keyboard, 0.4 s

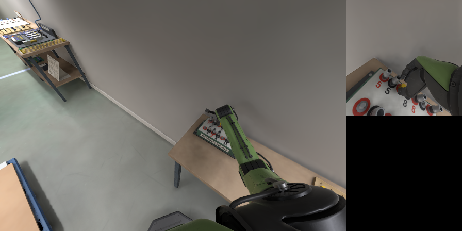R 293 668 533, 2 100 2, 57 -3 82, 23, tips 15 25 125, 23 63 125, 6 63 125, -10 42 61. Base. Head -17 49. Camera 755, 0 75 66, 100 0 0

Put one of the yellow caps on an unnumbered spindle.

> d5 r44 s7 e6 x6 thumb 0 1 -1 index 0 1 0 ring 0 -1 3
